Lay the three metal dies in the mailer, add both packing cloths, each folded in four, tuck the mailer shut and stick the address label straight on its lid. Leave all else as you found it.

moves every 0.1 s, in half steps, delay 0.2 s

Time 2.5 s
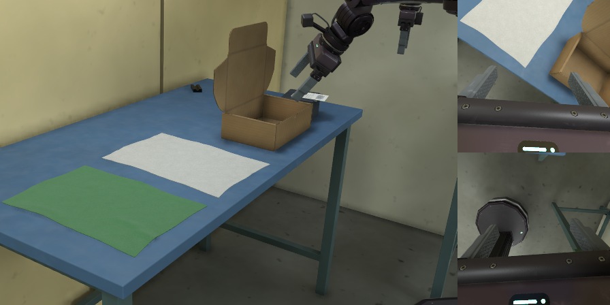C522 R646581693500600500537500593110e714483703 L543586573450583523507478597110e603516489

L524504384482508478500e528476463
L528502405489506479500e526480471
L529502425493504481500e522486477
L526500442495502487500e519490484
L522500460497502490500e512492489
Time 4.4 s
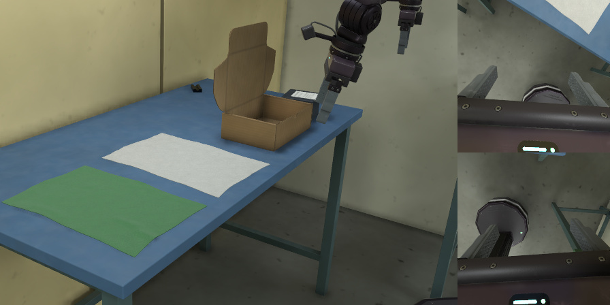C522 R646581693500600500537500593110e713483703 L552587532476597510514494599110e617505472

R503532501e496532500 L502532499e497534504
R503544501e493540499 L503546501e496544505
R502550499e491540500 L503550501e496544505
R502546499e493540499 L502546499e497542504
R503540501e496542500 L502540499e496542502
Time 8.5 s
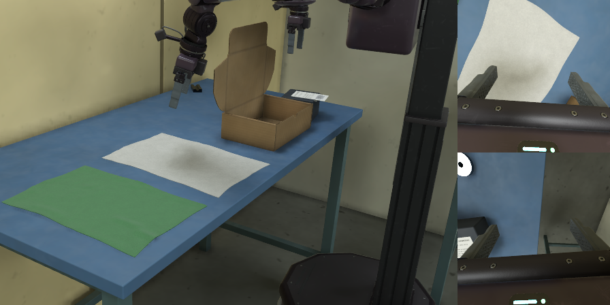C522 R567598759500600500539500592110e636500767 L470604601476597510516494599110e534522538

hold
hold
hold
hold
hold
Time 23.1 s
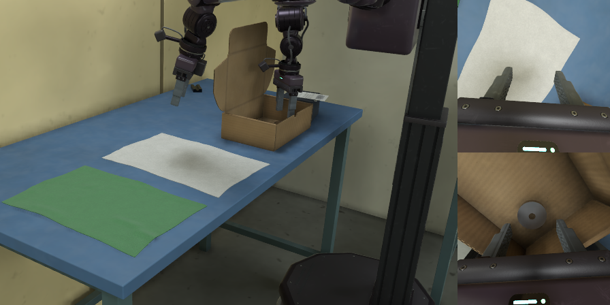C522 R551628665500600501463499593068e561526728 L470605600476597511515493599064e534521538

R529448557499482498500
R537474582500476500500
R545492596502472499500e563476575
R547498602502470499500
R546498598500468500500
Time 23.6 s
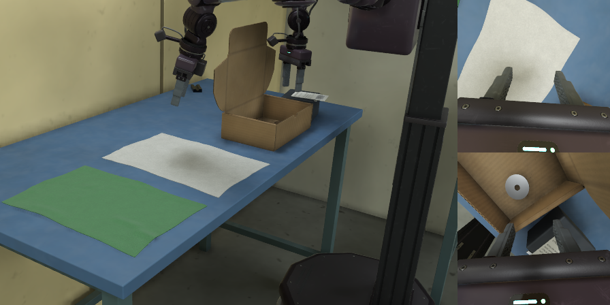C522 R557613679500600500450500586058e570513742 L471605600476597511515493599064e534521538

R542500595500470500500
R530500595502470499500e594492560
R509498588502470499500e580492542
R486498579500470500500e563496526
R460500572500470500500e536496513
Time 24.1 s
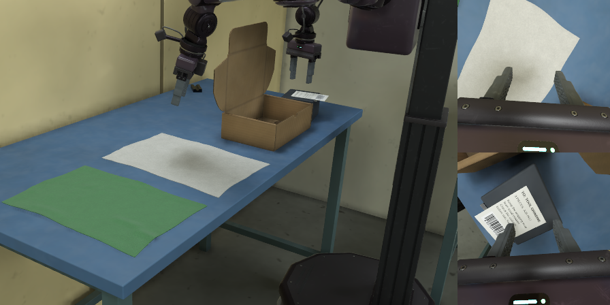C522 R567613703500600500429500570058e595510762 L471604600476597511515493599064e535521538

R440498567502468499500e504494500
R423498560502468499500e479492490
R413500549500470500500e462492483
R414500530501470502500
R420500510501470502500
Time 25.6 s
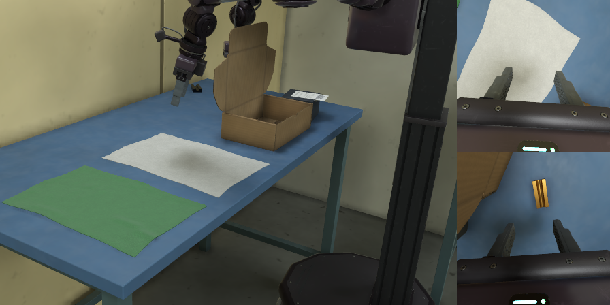C522 R513615696501600500401501488058e568509737 L471605600476597510515493599064e535521538

hold
hold
hold
hold
R504542498498500501500
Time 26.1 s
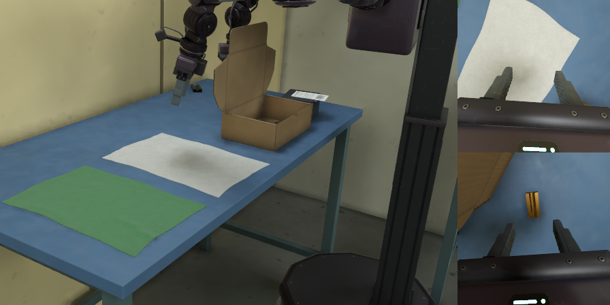C522 R510615692500600501402500483058e564510730 L471604600476596510515493599064e535521538

R505584497497502499500
R507594501
R504584503
R504568500e488542481
R504550500e494530483 Le493500504
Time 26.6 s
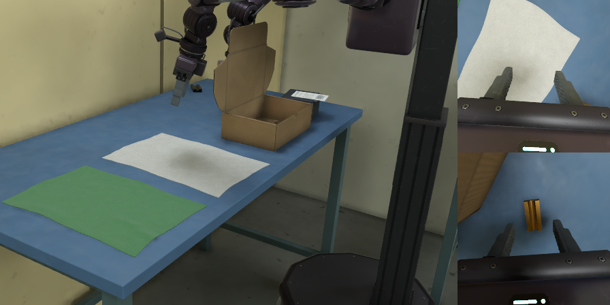C522 R510632692501600500401501484058e562519729 L470605600476597510515493599064e535521538

R503524501
R503506501
hold
R504498503499500503460
R501498502498500501460
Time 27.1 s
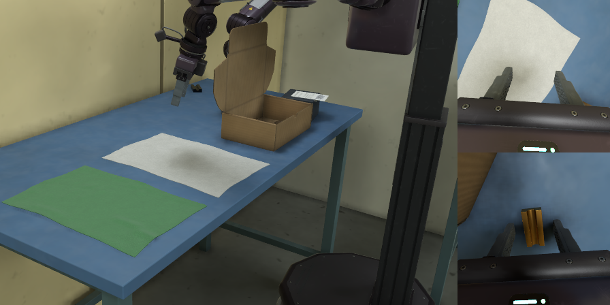C522 R511641691501600500401501483058e560526726 L471605600476597510515493599064e535521538

R503498501500500500460
hold
R503498501500500500460
R503498501500500500463
hold
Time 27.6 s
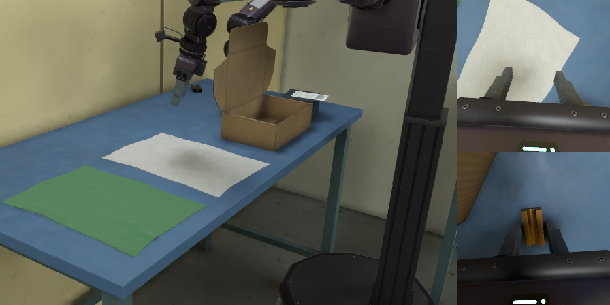C522 R511641692500600500401500484030e560526726 L471604600476597510515493599064e535521538

hold
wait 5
R503478501
R503454501
R501428502
R504410503
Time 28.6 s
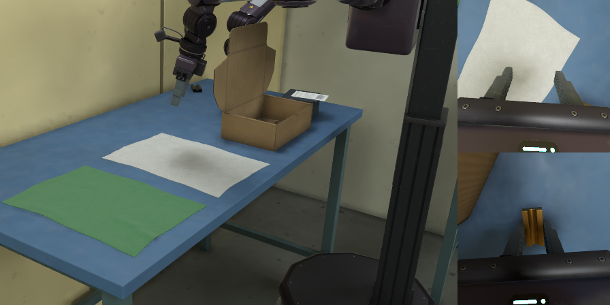C522 R511640691500600500401500483028e560525727 L471605600476597510515493599064e535521538

R505402506
R511406512e518442518
R524432535500502500500e527452531
R541458558500506500500e538468548
R553482576499510498500e546486560
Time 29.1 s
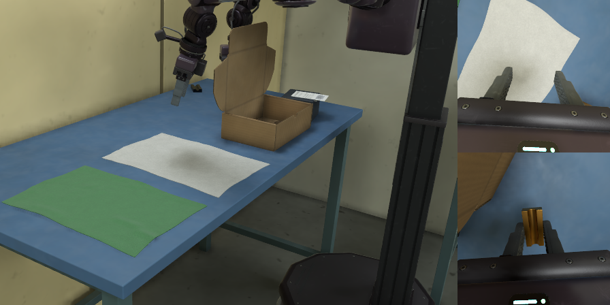C522 R512615694499600500401499484028e565511732 L471604600476597511515493599064e535521538

R558494587499510498500e555490564
R562500590500510500500e562492565
R562498585500510500500e563494558
R567498574500508500500
R569498557500508500500e566510549
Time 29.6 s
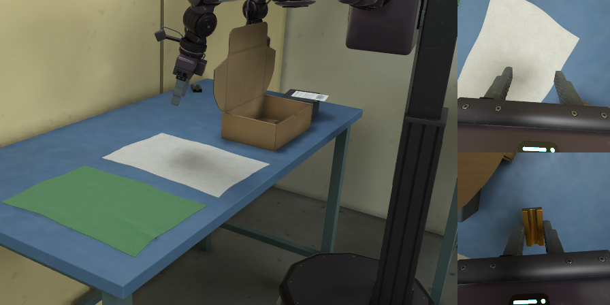C522 R526612716500600499400500493028e580505750 L471604600476597511515493599064e535521538

R573498532500510500500e563520544
R578498512500510500500
R585498486502510499500
R590498465501510497500
R585498450499510498500
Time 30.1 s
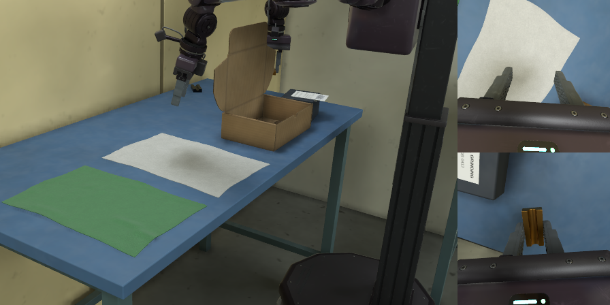C522 R544612726499600499400499500028e599507763 L471605600476597510515493599064e535521538

R578498442500508500500e509502504
R561500435500508500500e484498495
R538500429499510498500e455500483
R514500421499510498500e430500468
R493498416500510500500e414500454
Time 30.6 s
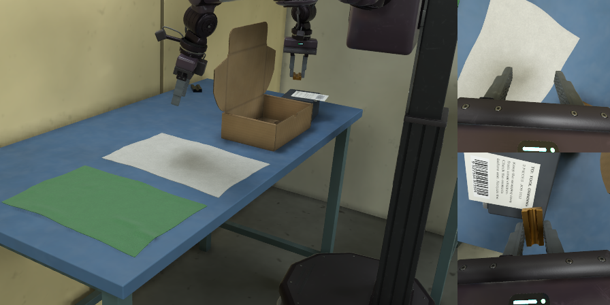C522 R565612712499600500400499509028e604508765 L471604600476596510515493599064e535521538

R472498411500510500500e404502439
R459498406498508501500e406504427
R455500404498508501500e413508423
R455498404498510501500e422502414
R455498404498510501500e432500411
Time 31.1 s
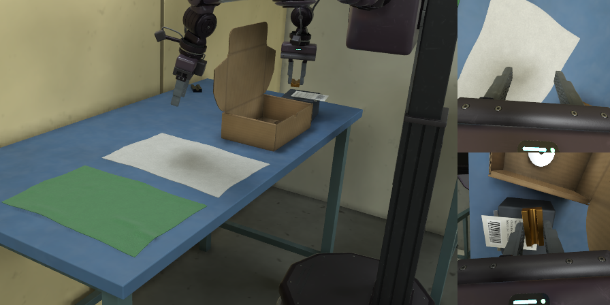C522 R559612686500600500402500519028e580509751 L470605600476597510515493599064e534521538

R454498406500510500500e442506413
R455500408500510500500e451512413
R456504410498508501500e460516417
R464518426499506503500
R475538447499506503500
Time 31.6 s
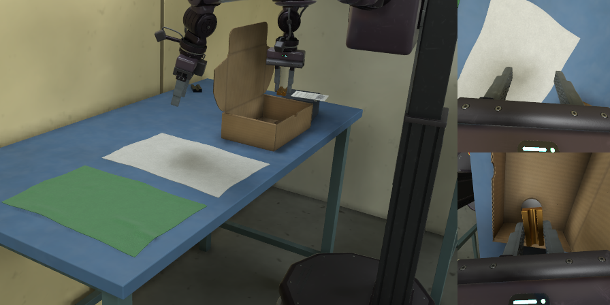C522 R546612660501600500404501529028e562510727 L471605600476597510515493599064e535521538

R489564474
R499584494
R502588504
R502580504
R503558501
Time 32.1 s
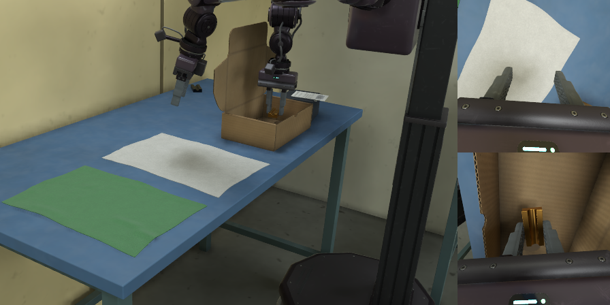C522 R541629650500600500405500532028e556521713 L471604600476597510515493599064e534521538

R504532500500500500516
R503512501
hold
hold
hold
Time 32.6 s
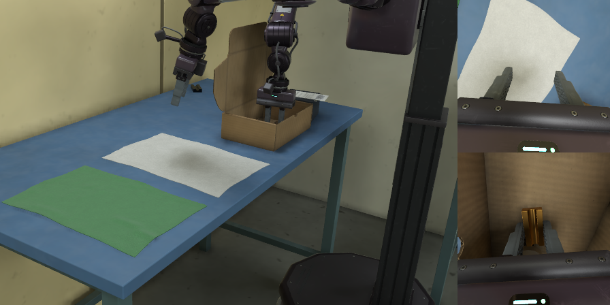C522 R541640650500600500405500532028e556530710 L471604600476597511515493599064e534521538

hold
hold
hold
R503452501
R504406503
R505392504
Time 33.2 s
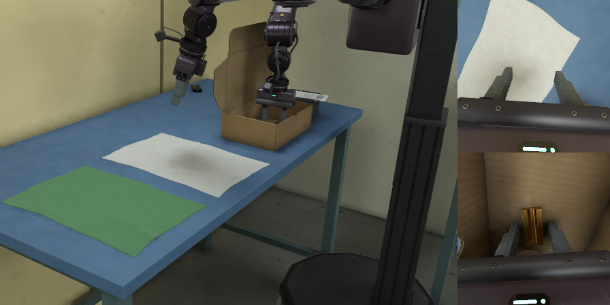C522 R541640650500600500405500532044e556530710 L471604600476597510515493599064e534521538

R508400512500500500540
R518422531500506500540
R530450554500510500540e523466558
R542474577500514500540e532478571
R548492594502518499540e540492583
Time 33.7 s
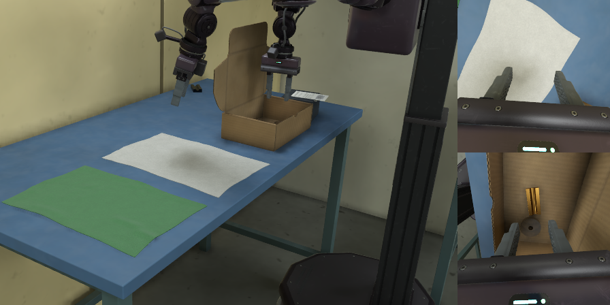C522 R544614654499600499406500534044e558516719 L471605600476596511515493599064e534521538

R553500599499518498535e552496588
R552500597499518498500
R552498597500518500500
R551500595502518499500
R549500596502518499500
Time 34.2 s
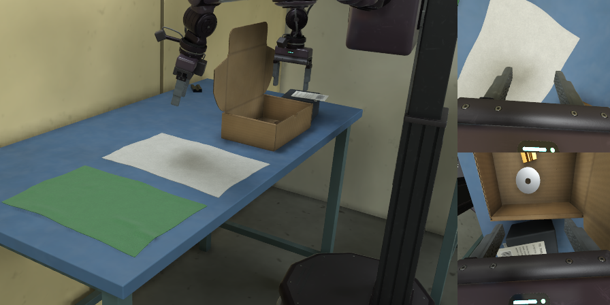C522 R556612680500600499413500549099e571513743 L471604600476597510515493599064e534522538

R545500596500518500500e599496571
R529500593500518500500e597496558
R511500587498518501500e589502542
R484500578493518508500
R460500572486518516500
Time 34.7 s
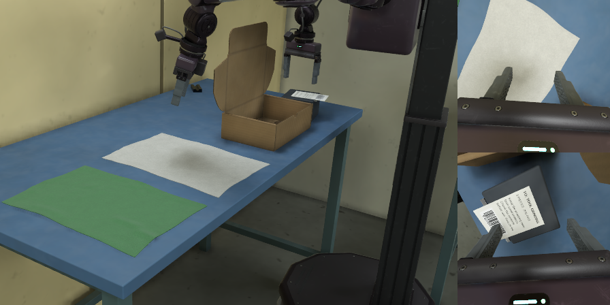C522 R567613706500600499423500563100e597512763 L471604600476596511515493599064e535521538

R437500566483518520500
R419500562481518521500
R408498558481518521500
R406498557482518523500e513510503
R405498555486518521500e487504497
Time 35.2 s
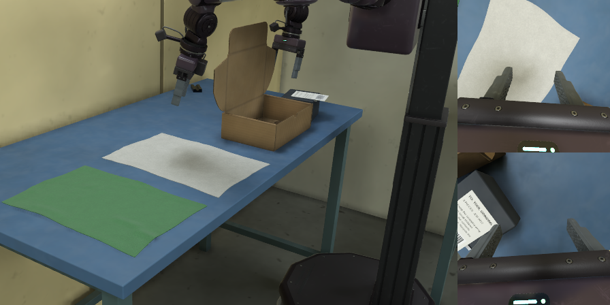C522 R551613724483598486435500576100e620517771 L471604600476597510515493599064e534521538

R407500555490518516500
R407500555493518513500
R404500554495520512500
R404500554495520512500e444506488
R406500553497518511500e441506485
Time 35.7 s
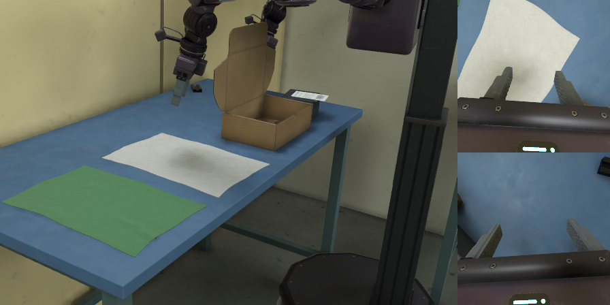C522 R524613740466592480449500586100e616519771 L471604600476596510515493599064e535521538

R406498553497518511500e435512479
R405500551497518511500e434520477
R405500551497520511500e432522472
R406500553497520511500e429526467
R404500554497518511500e422530457
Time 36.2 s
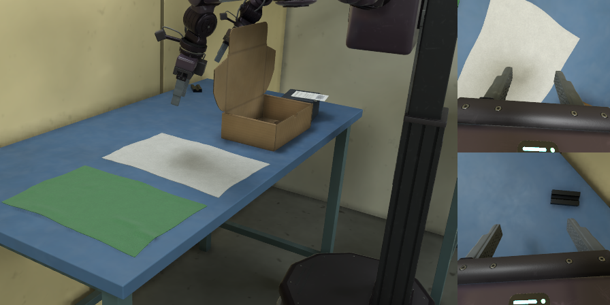C522 R497614755454587483465500594100e601522766 L471604600476596510515493599064e535521538

R412502547496518509500e422530448
R447498527497512508500e450520465
Re482510487
R504498498 Le494506505
hold
